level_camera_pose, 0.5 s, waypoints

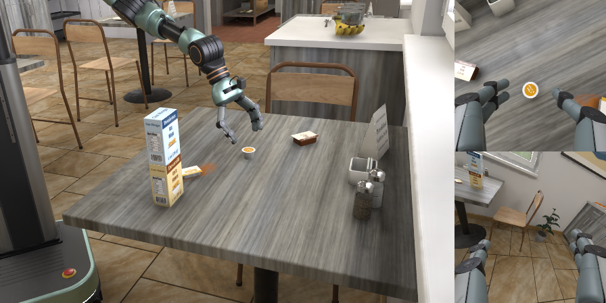R -812 341 751, 78 34 -53, -40 -38 -83, 126, tips 0 -75 146, 12 74 147, -12 74 147. L 36 429 1026, 42 86 -30, -74 13 -66, 68, tips 0 44 146, 12 -42 147, -12 -42 146. Camera 1252, -1 43 90, 100 3 0
R297585438578534447460462417126t500500500i500500500m500500500 L509607506542586470426513434068t500500500i500500500m500500500

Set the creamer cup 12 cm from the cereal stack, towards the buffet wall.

R297585438578534447459462417126 L510609507542586471426513434068m500500501
